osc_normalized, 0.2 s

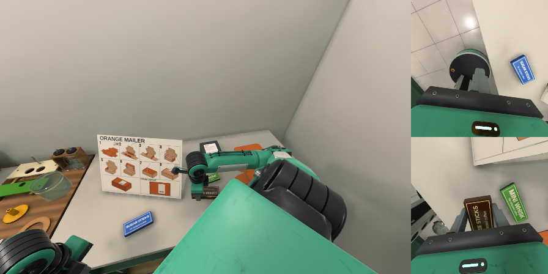R 345 -284 82, 1 -2 -100, 66 -75 2, 54. L 415 131 120, 0 0 -100, 43 -91 0, 0. Base. Head -49 40. Camera 110 -65 685, 50 -57 -65, -75 -66 0

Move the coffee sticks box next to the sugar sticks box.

[-0.021, 0.328, -0.088, 0.014, -0.001, -0.002, 0.20, 0.001, 0.003, -0.001, 0.000, 0.000, 0.000, 1.00, 0.000, 0.000, 0.000, 0.000, 0.000]
